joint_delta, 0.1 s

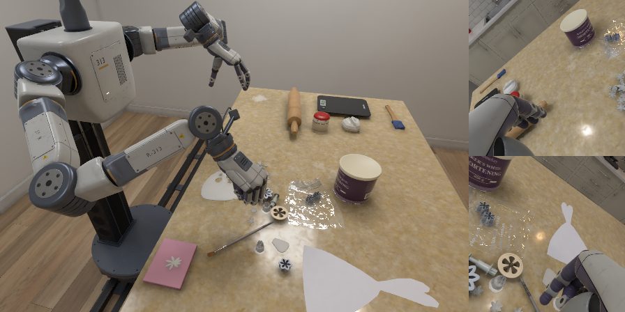R joints 59 44 -46 92 41 -86 45, 654 -305 83, -1 0 -100, 97 -25 -1, 10, tips 15 26 124, 16 60 125, 6 44 74, -10 40 66, -21 39 59. L joints 90 31 -68 117 62 -104 76, 507 68 213, 0 0 -100, -100 0 0, 96, tips 15 12 123, 21 -106 124, 4 -106 125, -13 -107 122, -28 -104 102. Torso joints 699. Base. Camera 730 -769 563, -19 78 -60, 97 23 0

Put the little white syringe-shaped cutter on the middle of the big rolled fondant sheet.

R522443479444479522487499t500503501i499504501m500499501r499500500l500501500 L500500500500500500500500 B500500500
